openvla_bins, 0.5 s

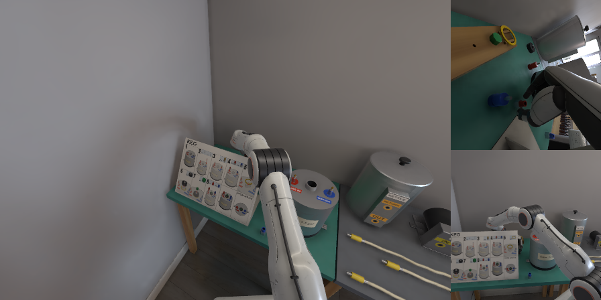R 198 201 963, -4 96 26, 99 7 -9, 16, tips 21 41 176, 21 95 178, 8 62 105, -14 57 94, -30 56 85. Base. Camera 787, 0 -79 -61

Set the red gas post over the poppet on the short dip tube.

128 128 128 128 128 128 15 128 132 128 129 123 128 128 128 128 128 128 128 128 128 128 128 128 128
